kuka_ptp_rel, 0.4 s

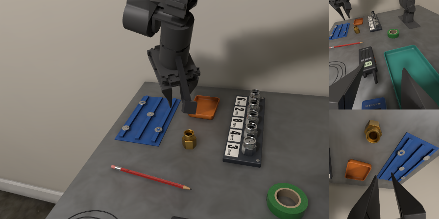R joints -3 13 99 52 109 49, 427 -340 81, 24 -33 -91, 82 58 0, 28. L joints 13 11 130 31 24 79, 289 70 107, -15 -90 -41, -91 29 -30, 75. Camera 264 156 427, 30 -76 -57, -95 -30 -9

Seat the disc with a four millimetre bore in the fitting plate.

R: PTP_REL {A1 -2.57, A2 17.81, A3 -18.17, A4 2.72, A5 2.54, A6 9.14}
